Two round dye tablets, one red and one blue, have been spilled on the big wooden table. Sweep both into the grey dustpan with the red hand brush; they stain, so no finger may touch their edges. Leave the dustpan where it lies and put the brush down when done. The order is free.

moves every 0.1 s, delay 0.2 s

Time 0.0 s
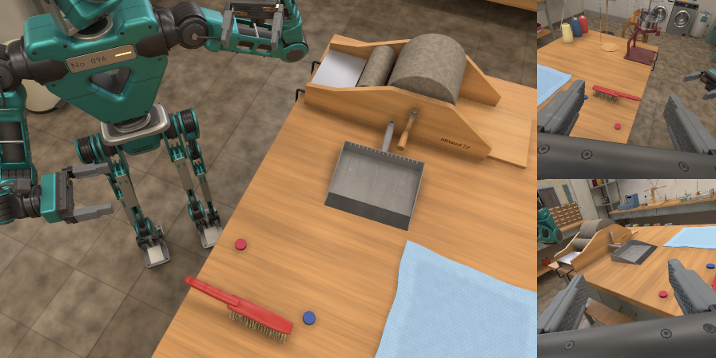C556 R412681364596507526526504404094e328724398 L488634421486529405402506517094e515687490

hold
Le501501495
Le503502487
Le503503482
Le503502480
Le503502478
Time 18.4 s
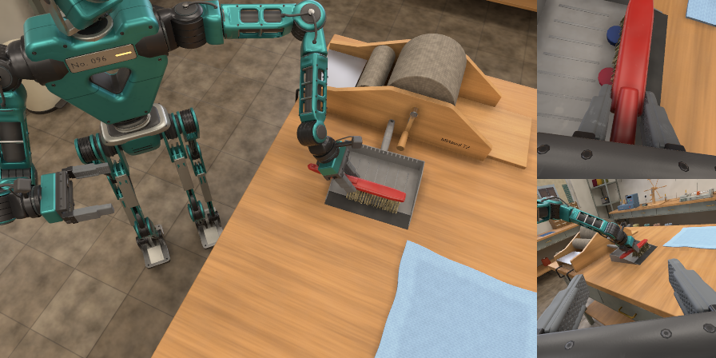C556 R412681364596507526526504404094e328724398 L559739402560577478465500406036e523659478

L486488471500503499500e503494477
L481491461500504500500
L479496456500504500500
L478504457500505500500
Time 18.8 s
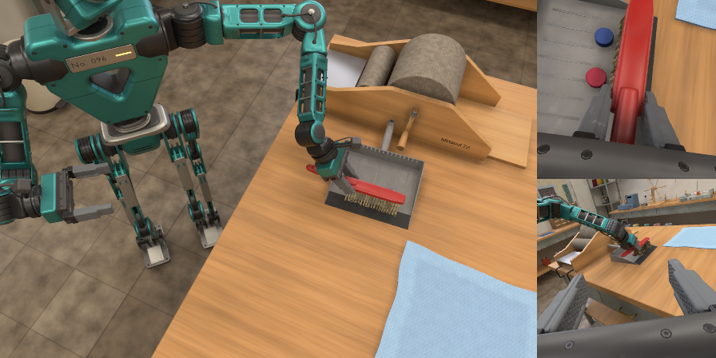C556 R412681365596507526526504404094e328724398 L556735397560577477463500407036e524658474

L482510464499504499500
L487514474499503499500
L492513485
L496509493
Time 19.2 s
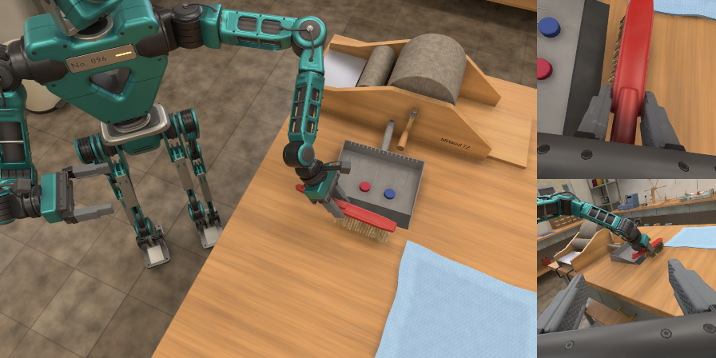C556 R412681364596507526526504404094e328724398 L548736380558577474458500409036e523658457

L498504498
hold
hold
hold
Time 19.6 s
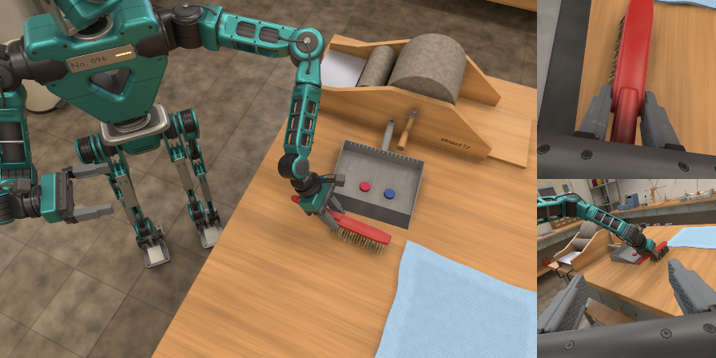C556 R412681364596507526526504404094e328724398 L545741374558577472456500410036e522661452

hold
hold
L501499500
hold
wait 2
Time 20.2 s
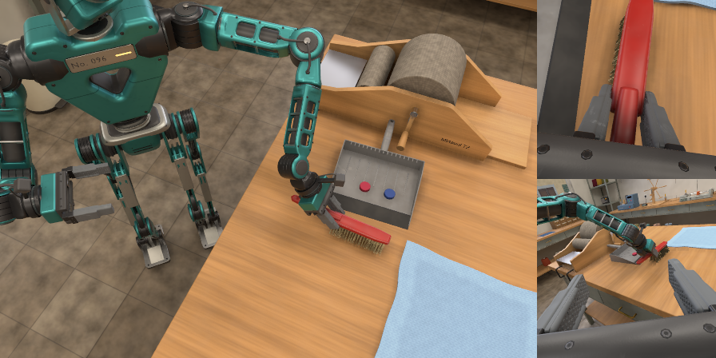C556 R412681364596507526526504404094e328724398 L545741374558577472456500410036e522661452

L500499500500500500540
L499499501500500500540
L498499501500500500540
L497499501500500500540
L496493502500500500540
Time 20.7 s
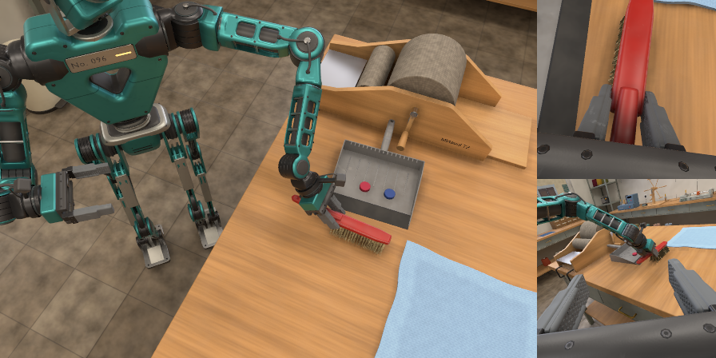C556 R412681364596507526526504404094e328724398 L545741374558577472456500410040e522660452

L493484504500500500536
L488474506e503488511
Re500500501 L484467508e503485514
L482463509e502487514
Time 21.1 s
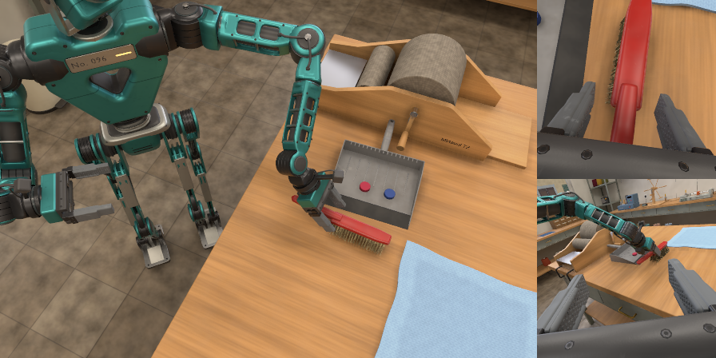C556 R412681364596507526526504404094e328724398 L543737375558577472456500410076e522659454

L482461509e502487516
L482460509
L484462508
L488470506
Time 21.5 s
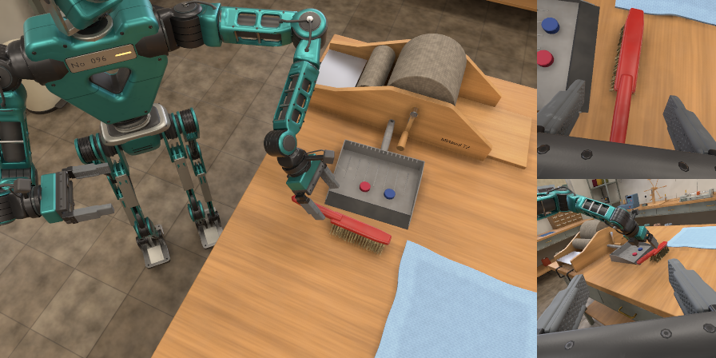C556 R412681364596507526526504404094e328724398 L535721379558577472456500410094e523653461

L492480504
L496490502
hold
hold
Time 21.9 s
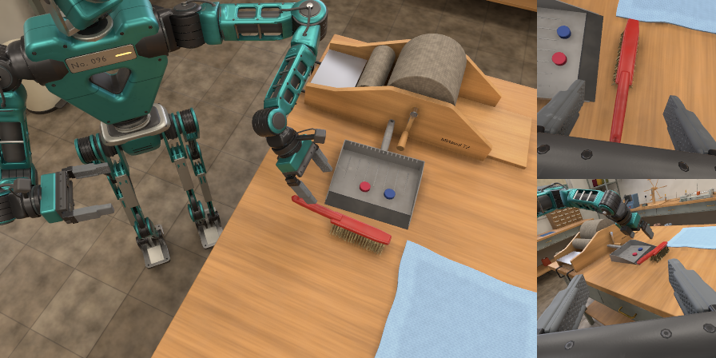C556 R412681364596507526526504404094e328724398 L530708382558577472456500410094e523650465

hold
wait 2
L499501499
hold
hold
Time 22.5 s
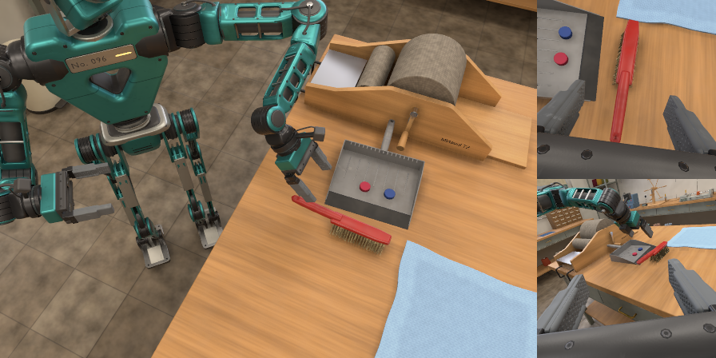C556 R412681364596507526526504404094e328724398 L529707382558577472456500410094e523650465

hold
hold
hold
hold
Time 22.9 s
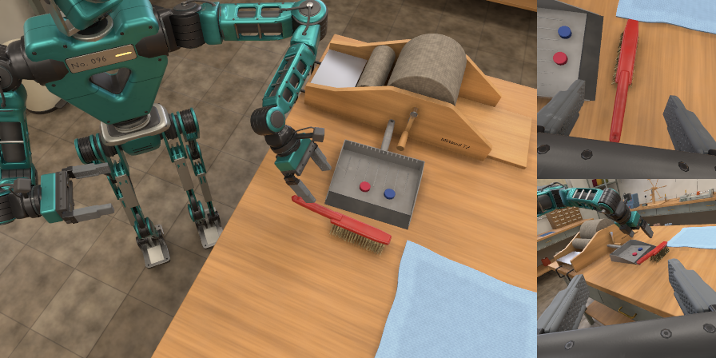C556 R412681364596507526526504404094e328724398 L529707382558577472456500410094e523650464

hold
hold
hold
hold
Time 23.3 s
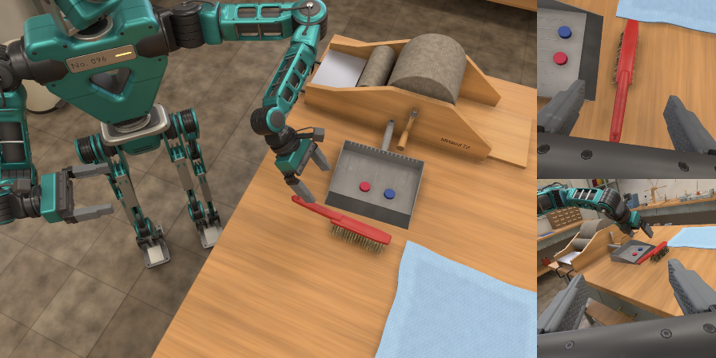C556 R412681364596507526526504404094e328724398 L529707382558577472456500410094e523650464

done
